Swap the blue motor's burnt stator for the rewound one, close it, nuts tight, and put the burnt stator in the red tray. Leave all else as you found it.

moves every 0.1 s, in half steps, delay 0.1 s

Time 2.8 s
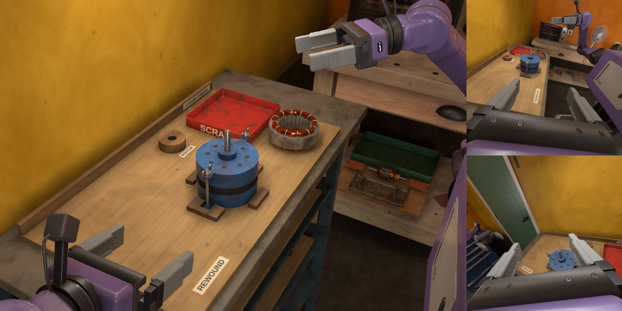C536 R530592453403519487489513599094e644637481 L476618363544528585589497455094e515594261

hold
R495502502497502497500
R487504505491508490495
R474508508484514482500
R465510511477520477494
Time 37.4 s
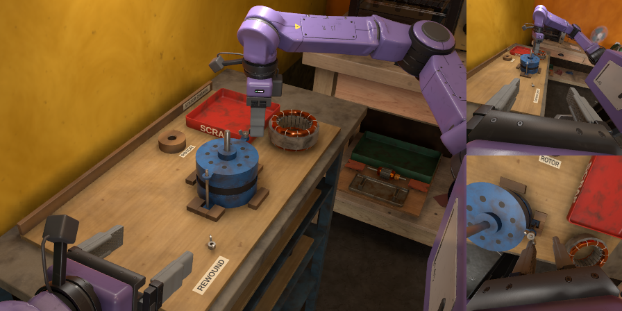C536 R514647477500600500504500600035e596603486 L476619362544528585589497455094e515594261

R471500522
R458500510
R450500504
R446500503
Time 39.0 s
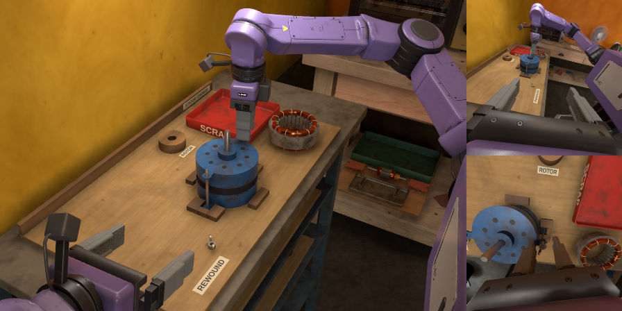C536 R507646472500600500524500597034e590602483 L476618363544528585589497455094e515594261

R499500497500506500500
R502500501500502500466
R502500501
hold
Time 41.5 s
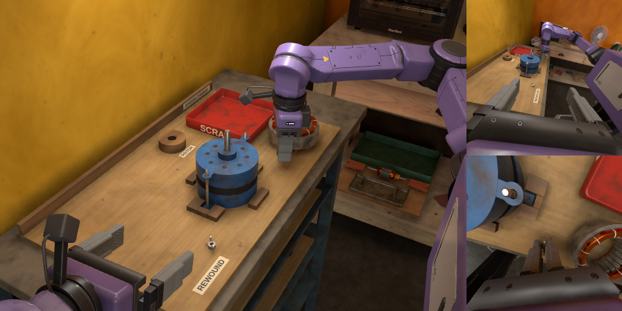C536 R529665474500600500498500600013e611614489 L476619363544528585589497455094e515594261

R500524500
hold
hold
hold
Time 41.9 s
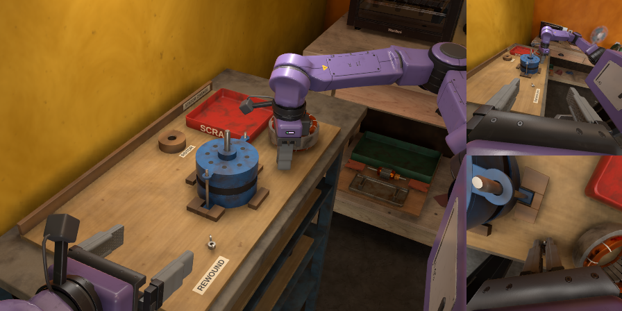C536 R529669475500600500498500600013e612616490 L476619363544528585589497455094e515594261

R500500500500500500523
hold
hold
hold
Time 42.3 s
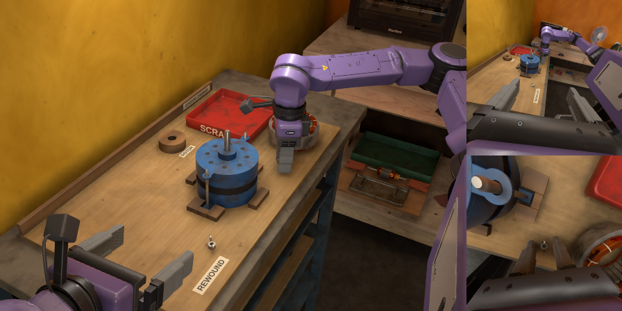C536 R529669475500600500498500600036e612616490 L476619363544528585589497455094e515594261

R501494498
R499472497
R495444496499500502500
R486414492500502504500
R474394484502506510506
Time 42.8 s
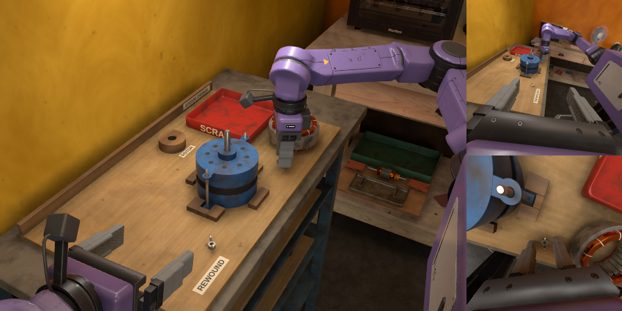C536 R529664474499600500498500600036e612615490 L476618363544528585589497455094e515594261

R460388476502510516500
R445390465502512521506
R430400456503516528500
R418410449503518532505
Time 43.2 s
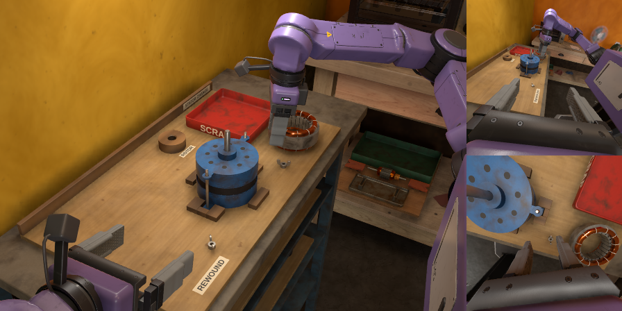C536 R522645470490599502503499600048e608609488 L476618363544528585589497455094e515594261

R409422444504520537500
R408438442503520538505
R416464448502520536500e456490491
R430492456502516529500
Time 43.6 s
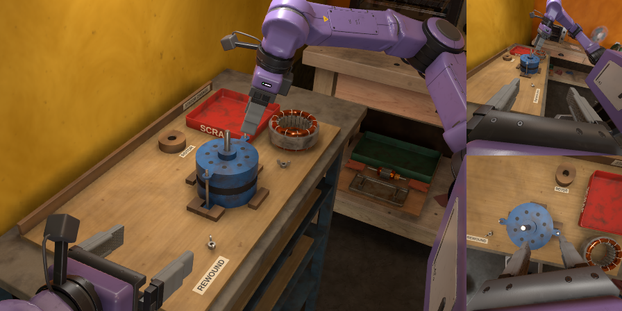C536 R507632461471595506515498599058e600602486 L476619363544528585589497455094e515594261

R446526470501512522500
R461550479502508516500
R477562488500506511500
R490560493
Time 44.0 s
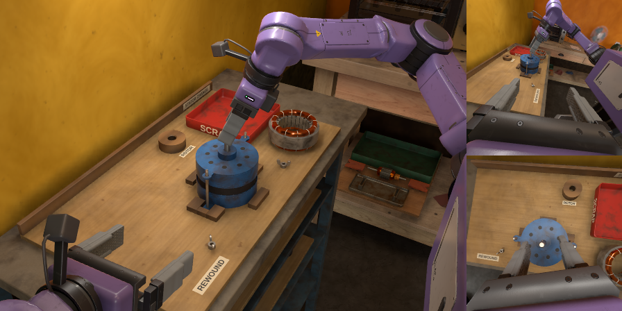C536 R498637455460591510522499597058e594603485 L476619363544528585589497455094e515594261

R497552497
R501542498
R500528500
hold
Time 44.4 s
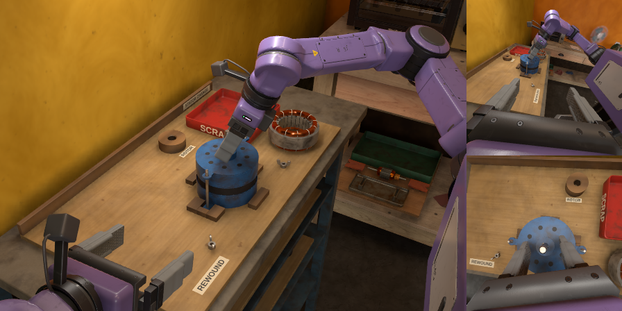C536 R497645455458590510524500597058e594606486 L476618363544528585589497455094e515594261

hold
hold
hold
R500500500502500501460
R500500500502500501460
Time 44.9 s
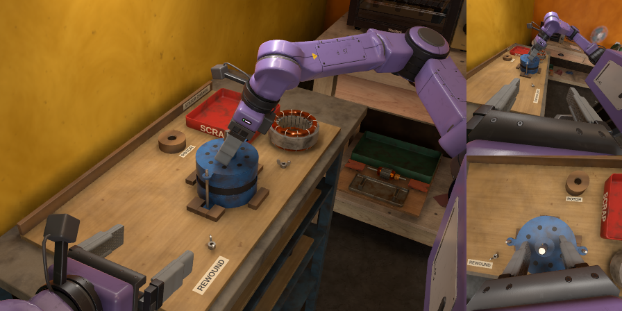C536 R497646455458590510524500597058e594607486 L476618363544528585589497455094e515594261

R501500498500500500460
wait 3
R500484500
R500464500
R500438500
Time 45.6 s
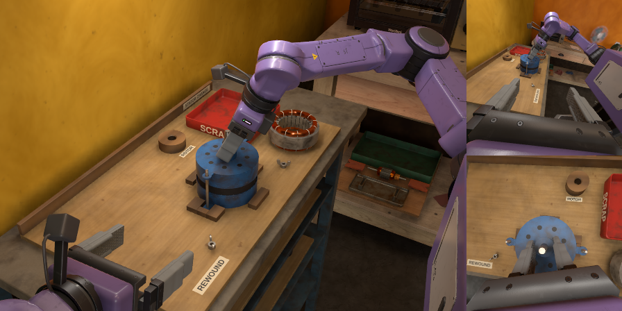C536 R497646455458590510524500597036e594607486 L476619363544528585589497455094e515594261

R503418499
R503392499
R499376497
R482384492501498503500
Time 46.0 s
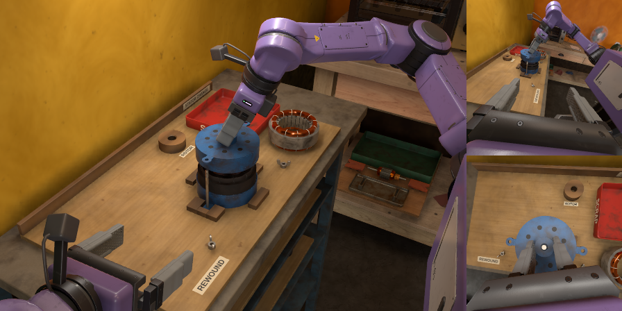C536 R497635455459591510523500597036e594602485 L476619363544528585589497455094e515594261

R460410482
R425452471502494501500
R397488461500492500500
R380512456500490500500
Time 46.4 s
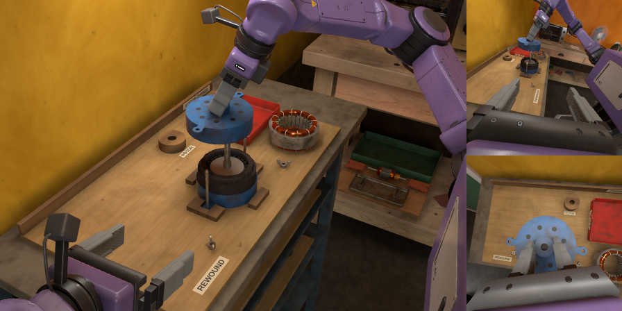C536 R491618453458590509522500598036e588594479 L476618363544528585589497455094e515594261

R376524454501490503500
R384532456501492503500
R395542460501492503500
R411558465
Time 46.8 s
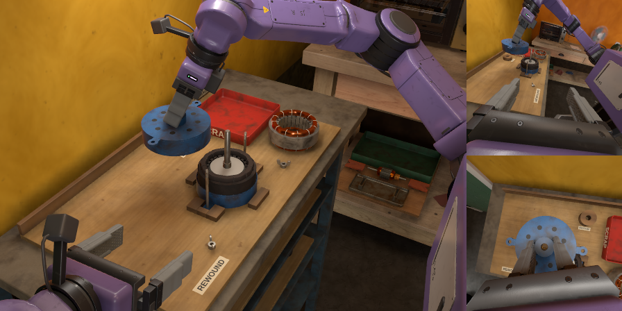C536 R471622446458591507517500599036e570593470 L476619363544528585589497455094e515594261

R425572471499494502500
R443588479
R459598484
R477608492502498501500
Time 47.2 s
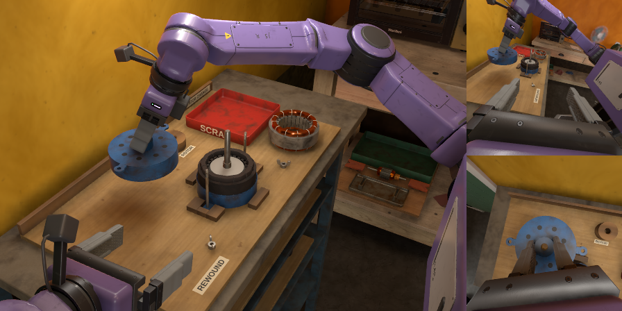C536 R457633440458590506513500599036e559598463 L476619363544528585589497455094e515594261

R489608495e487558514
R499594497e495550517
R503574499e498540514
R503552499e500524509
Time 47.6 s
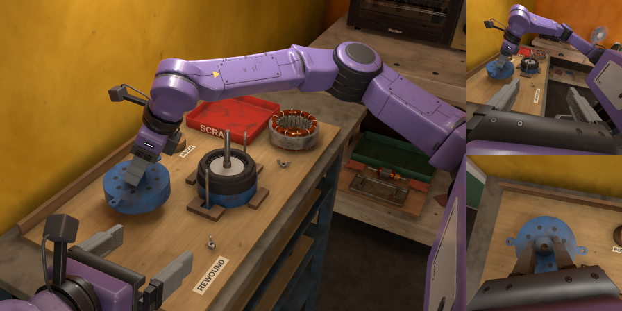C536 R454651439457590506513499599036e556607464 L476619363544528585589497455094e515594261

R503534499
R503518499
hold
hold
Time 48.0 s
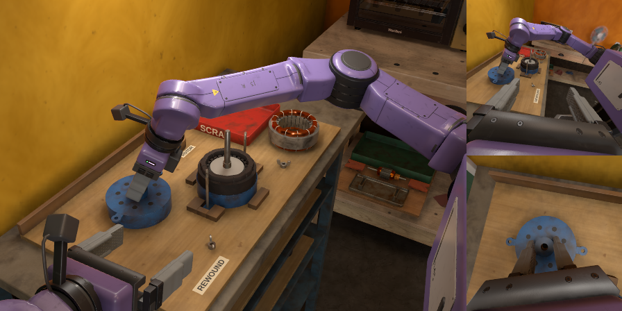C536 R454659439457590506513499599036e556611465 L476619363544528585589497455094e515594261

hold
R503498499500500500500
R500500500500500500520
hold
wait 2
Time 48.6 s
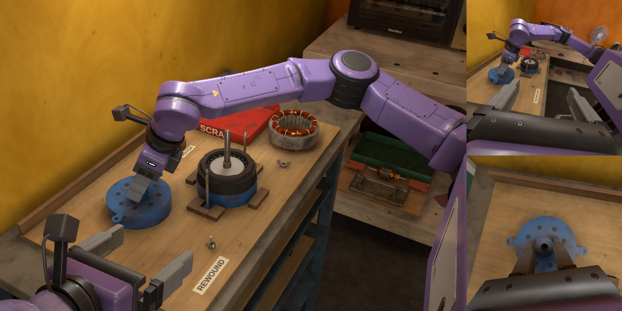C536 R454659439457590506513500599036e556611466 L476619363544528585589497455094e515594261

hold
hold
R502498501
R504476500
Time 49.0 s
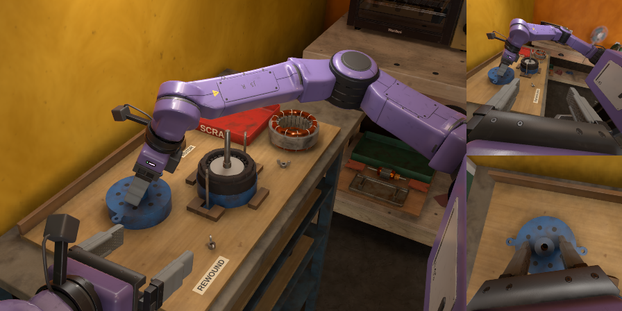C536 R454659439457590506513500599056e556611466 L476619363544528585589497455094e515594261

R510452502
R534432513500502500500
R562426523500506500493
R589430535500508500500
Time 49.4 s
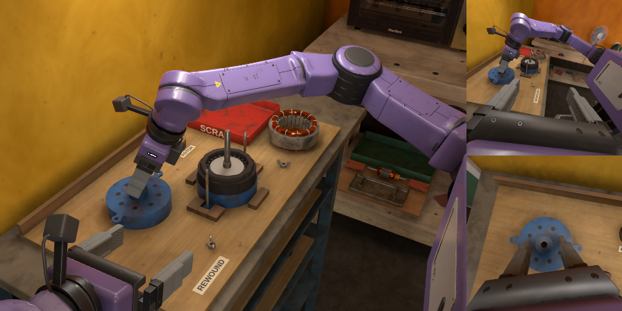C536 R455653440457590506513500599056e557608466 L476619363544528585589497455094e515594261

R604436541500510500500
R611440545500512500500
R613440546500512500491
R616442544500512500500
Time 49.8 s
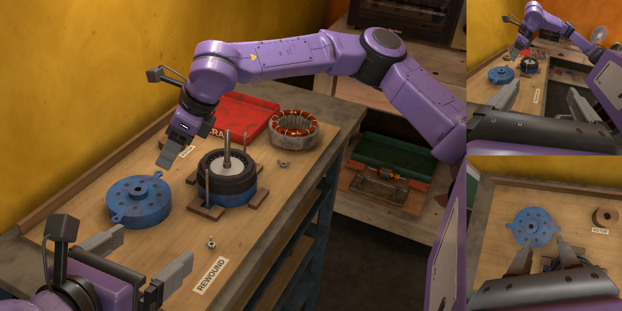C536 R471642446457590508518500598049e571602475 L476618363544528585589497455094e515594261

R612448543500510500500
R596470536500508500500
R573496528501506498500
R545524518499504497500
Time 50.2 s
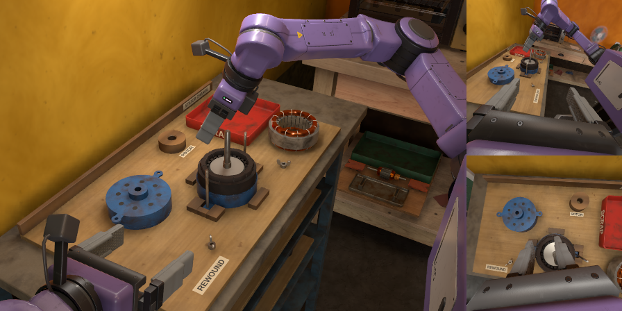C536 R490633453456589511524500597040e588601483 L476618363544528585589497455094e515594261

R522538510
R509542504
R504536502
R502524501
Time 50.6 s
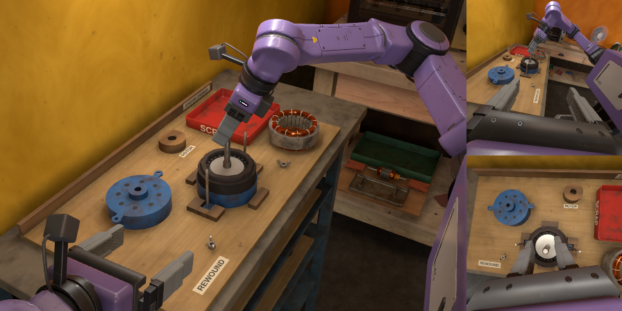C536 R495638455457590511526500597040e593604485 L476619363544528585589497455094e515594261

hold
hold
hold
hold
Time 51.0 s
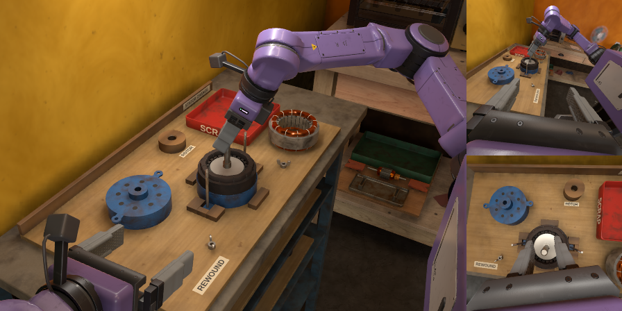C536 R496641455457590511526500597040e593605486 L476619363544528585589497455094e515594261

R500500500500500500460
hold
hold
hold
hold
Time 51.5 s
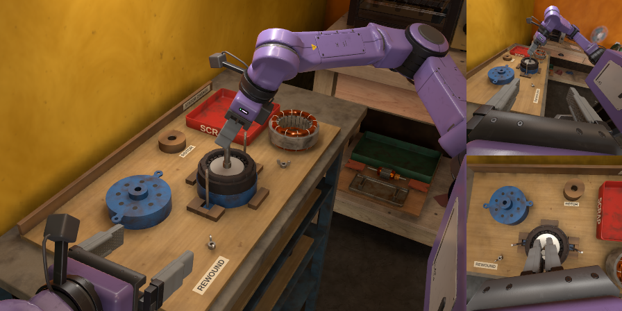C536 R495641455457590511526500597011e593605486 L476619363544528585589497455094e515594261

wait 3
R500482500
R500462500
R500440500
R501420498
R503398499503502503500
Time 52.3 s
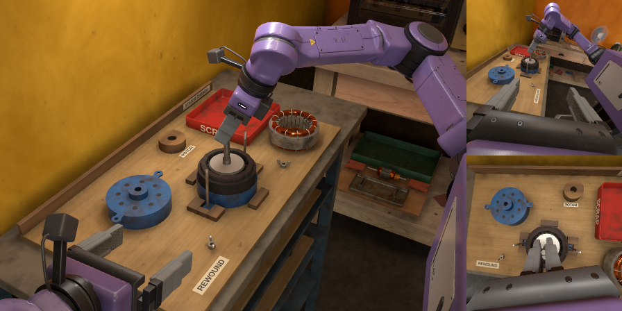C536 R495637456459590511526500597011e593603485 L475619363544528585589497455094e515594261

R496390505
R476414529501504503500
R454450554499506502500
R434488580501510503500
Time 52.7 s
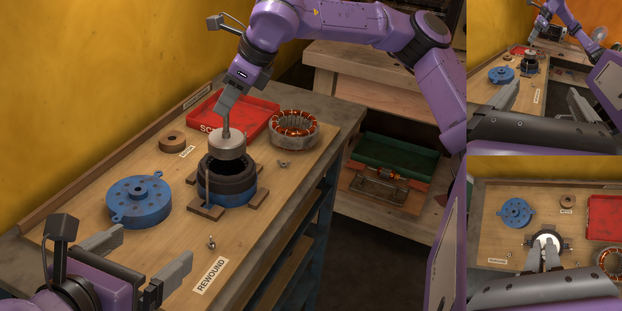C536 R494622457458590512527500596011e591597482 L476619363544528585589497455094e515594261

R424508593502510501500
R419516600502512501500
R419518600500512500500
R419518600502512501500
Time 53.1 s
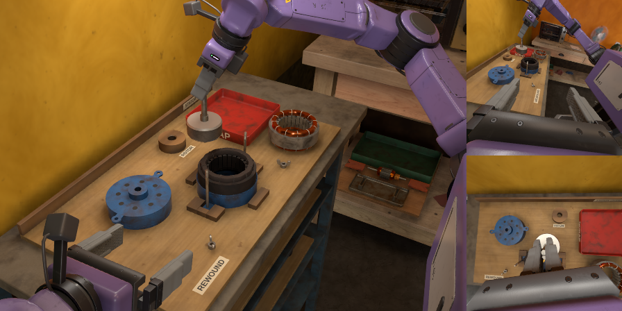C536 R482622472459590514532500595011e584597479 L476619363544528585589497455094e515594261

R422520597502512501500
R432520586502510501500
R443522569502508501500
R463522545501506503500
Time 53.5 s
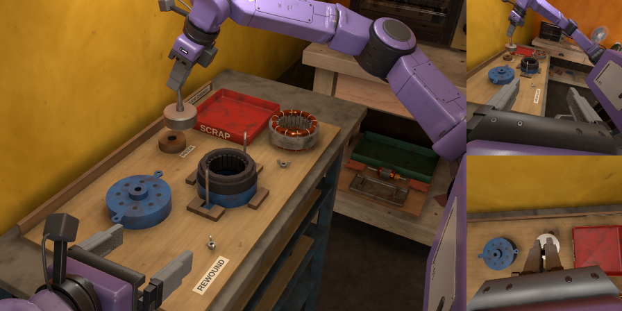C536 R468627488460590517538500592011e571599474 L476619363544528585589497455094e515594261

R481522522
R495512507
R503502499
hold
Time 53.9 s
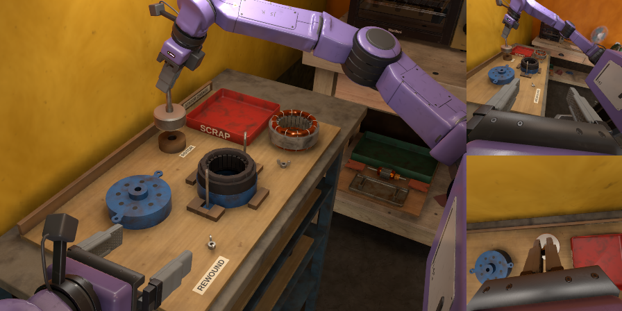C536 R463632495460590518541500591011e566602471 L475619363544528585589497455094e515594261

hold
R503492497
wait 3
R504488495
hold
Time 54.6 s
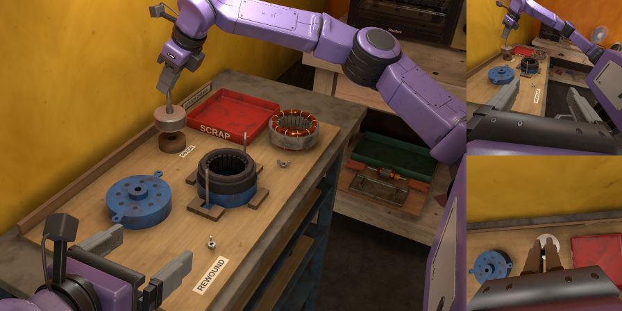C536 R463632495460590518541500591011e566602472 L476619363544528585589497455094e515594261

hold
hold
hold
R505506498
R505522498
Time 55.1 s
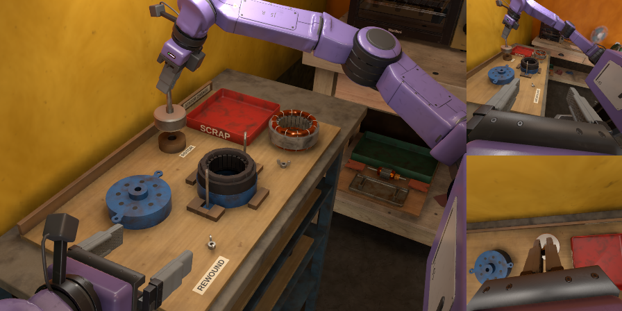C536 R463632494460590518541500591011e566602472 L476619363544528585589497455094e515594261

R506532501
R504534500
R503528497
R504522495
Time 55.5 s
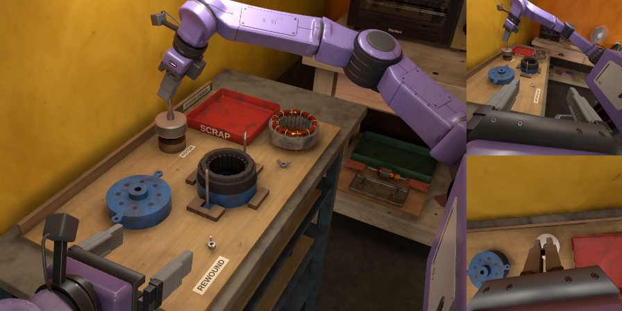C536 R463637495459590518541500591011e568604474 L476619363544528585589497455094e515594261

R503510497
hold
R503494497
hold
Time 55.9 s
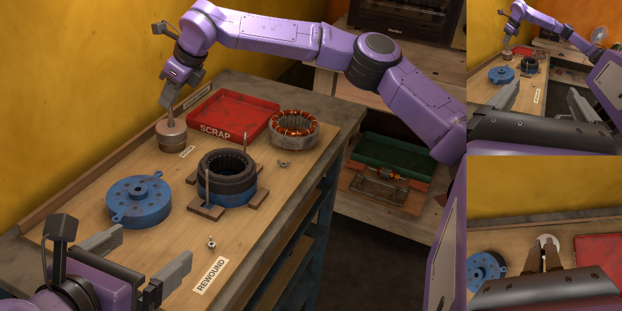C536 R463641495459590518541500591011e568606475 L476619363544528585589497455094e515594261

hold
R503498497500500500527
hold
hold
hold
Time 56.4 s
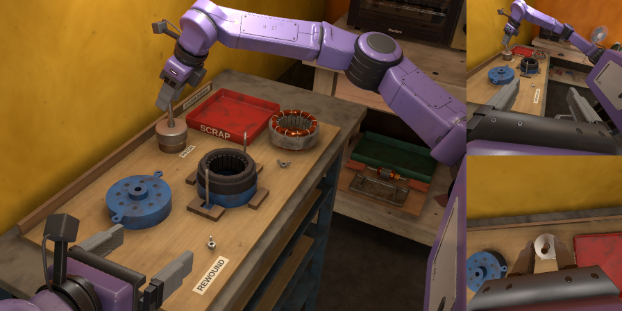C536 R464641494459590518541500591038e568605475 L476618363544528585589497455094e515594261

R499490502
R500466500
R504438491
R511420481500498500500
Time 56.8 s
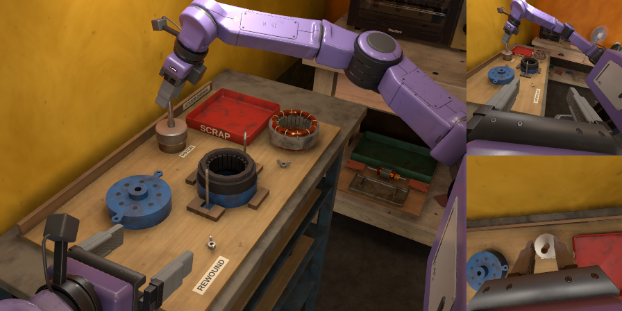C536 R464638494460590518541500591038e568605474 L476619363544528585589497455094e515594261

R520422469501496498500
R527436457501492498500
R536458444501490498500e535484515
R546480431500490500500
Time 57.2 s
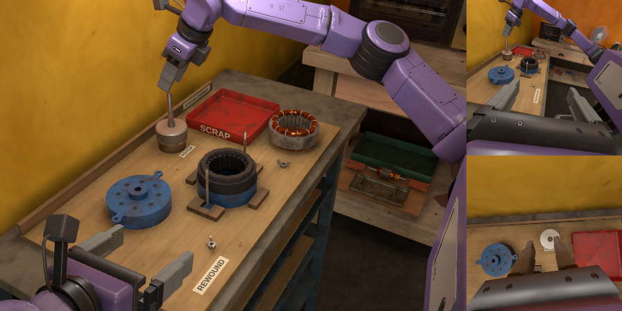C536 R467626489459590517538499592038e569599472 L476619363544528585589497455094e515594261

R554502417498488499500
R562522405498486499500
R567536396499484497506
R570544391499482497500
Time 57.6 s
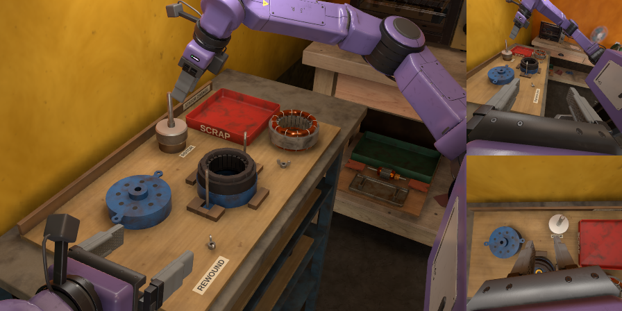C536 R476626475458590514531500595041e578599478 L476619363544528585589497455094e515594261

R571548387499482497500
R571548387499482497500
R570552391499484497500
R567556398499484497500
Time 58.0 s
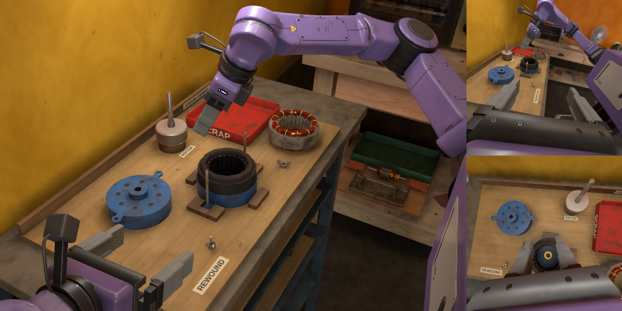C536 R488634456458590510522499598044e586601482 L476619363544528585589497455094e515594261

R553570419498488499500
R534588447498492499500
R516594474
R506586492
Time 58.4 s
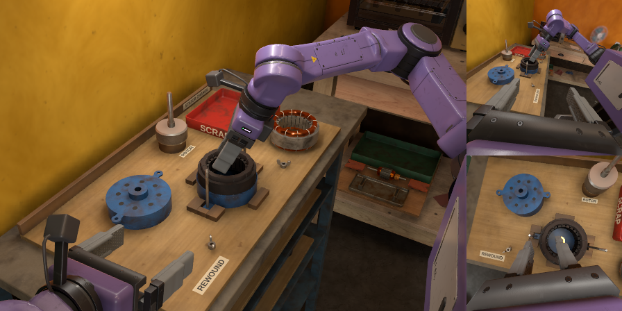C536 R496646444457590507516499599044e589604484 L476618363544528585589497455094e515594261

R502568496
R501550498
R501534498
hold
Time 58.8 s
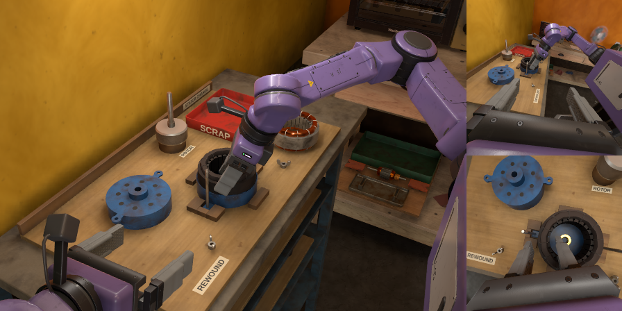C536 R496657443458590507515499599044e589609486 L476619363544528585589497455094e515594261

hold
hold
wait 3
R499500502
R498502504
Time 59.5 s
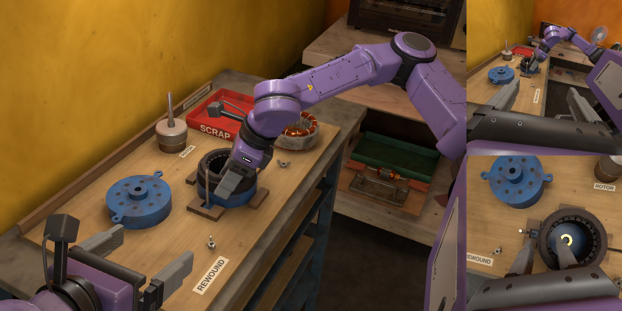C536 R496659443458590507515500599044e589609486 L476619363544528585589497455094e515594261

hold
hold
hold
hold
R500498500500500500460
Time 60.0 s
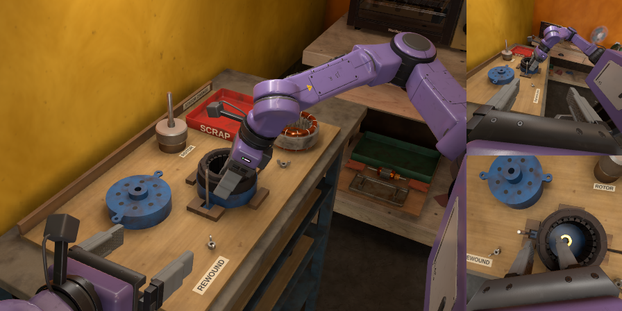C536 R496659443458590507515500599044e589610486 L476619363544528585589497455094e515594261

R500498500500500500460
R500500500500500500464
hold
R501500498500500500500
hold
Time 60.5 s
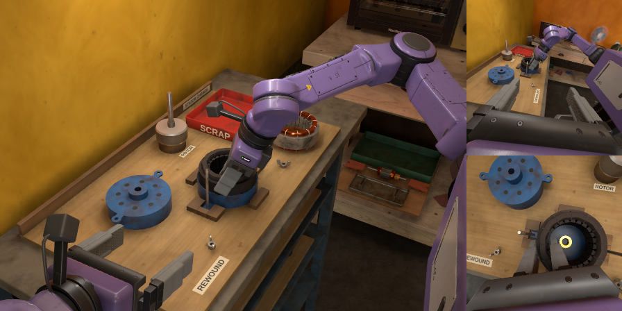C536 R496659443458590507515500599026e589610486 L476619363544528585589497455094e515594261

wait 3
R501488498
R501478498
R501466498
R501454498
R503434499
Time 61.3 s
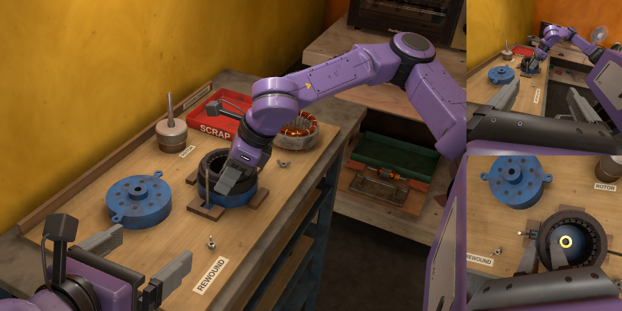C536 R495658443459591505515502599026e589609486 L475619363544528585589497455094e515594261

R505404498
R505380498
R504364502e496456483
R504370511506502501500e496460483
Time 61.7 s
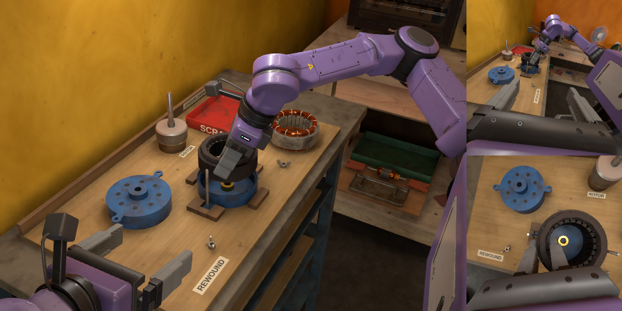C536 R495646443459591504515502599026e589605485 L475619363544528585589497455094e515594261

R501386527505506502500e501466487
R501428562505514502500e511482496
R501468597505524502500e524498506
R501500623504530500500e528510510
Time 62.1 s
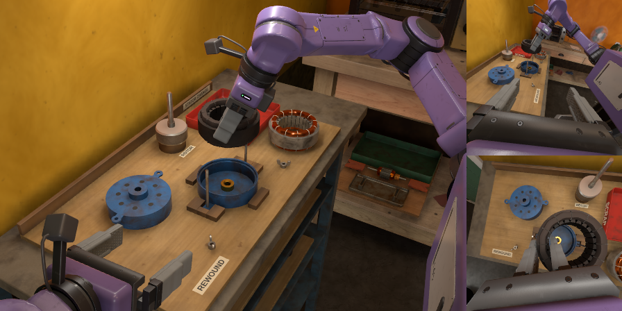C536 R495629447458591506518502598026e590600483 L475619363544528585589497455094e515594261

R500510633504532500500e527514512
R499512635506532501500e522512510
R502510634506534501500e516510507
R503510632507534499500e511510505
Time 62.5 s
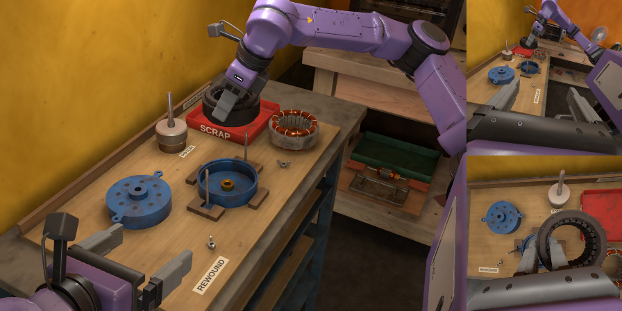C536 R495632469460591512535503594026e594603485 L475619363544528585589497455094e515594261

R503512632507534499500e503508503
R503512632507534499500e497506501
R501512632507534499500e489504500
R502514625507532499500e486504498
